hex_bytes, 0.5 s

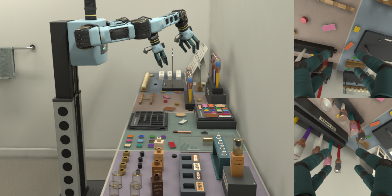R 254 282 2047, 37 87 32, -66 1 75, 46, tips 19 -31 131, 19 31 131, -19 31 131, -19 -31 131. L 94 393 2206, 33 94 7, -19 -1 98, 46, tips 18 31 131, 19 -31 131, -19 -30 131, -19 31 131. Base. Camera 1424, 0 27 96, 100 2 0

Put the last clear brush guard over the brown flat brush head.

done
